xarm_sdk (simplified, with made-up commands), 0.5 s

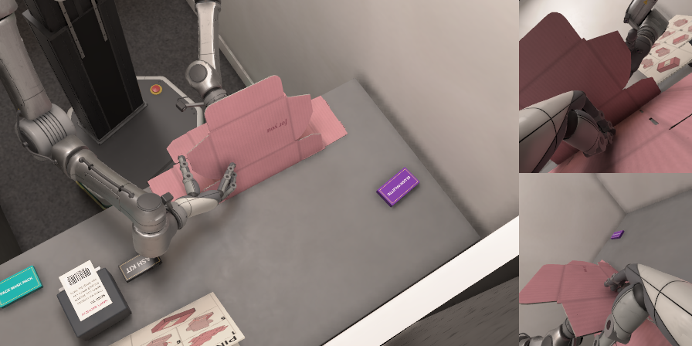R 544 -105 974, -66 73 -20, 74 58 -33, 104, tips 9 -10 133, 26 111 135, 6 113 135, -11 115 131. L 552 1 867, 68 -19 -71, -68 20 -70, 0, tips 18 -47 131, 27 -55 136, 6 -45 130, -11 -52 132. Base. Camera 951 -451 2170, -23 32 -92, 74 68 5
right.set_servo_cartesian([543.6, -104.6, 973.6, -121.1, -67.2, 71.2])
right.set_gripper_position(850)
right.move_thumb(8.8, -10.1, 133.0)
right.move_index(26.0, 110.7, 135.4)
right.move_middle(6.5, 112.6, 135.4)
right.move_ring(-11.5, 115.5, 130.6)
left.set_servo_cartesian([551.6, 1.1, 866.5, -135.3, 0.1, -105.8])
left.set_gripper_position(0)
left.move_thumb(18.3, -47.4, 131.2)
left.move_index(26.5, -54.7, 135.8)
left.move_middle(5.9, -45.5, 130.0)
left.move_ring(-11.0, -51.7, 131.6)
base.move(0.0, 0.0, 0.0)

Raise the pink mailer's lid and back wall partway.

right.set_servo_cartesian([524.8, -99.1, 961.5, -120.8, -68.7, 73.2])
right.move_thumb(8.8, -9.9, 133.1)
right.move_index(25.6, 111.7, 134.6)
right.move_middle(6.5, 112.7, 135.4)
right.move_ring(-11.1, 111.4, 131.6)
left.set_servo_cartesian([551.0, 1.5, 862.1, -135.0, 0.1, -106.2])
left.move_thumb(18.3, -50.4, 131.2)
left.move_index(24.4, -48.3, 134.0)
left.move_middle(6.8, -52.3, 134.6)
base.move(-0.1, 0.0, 0.0)
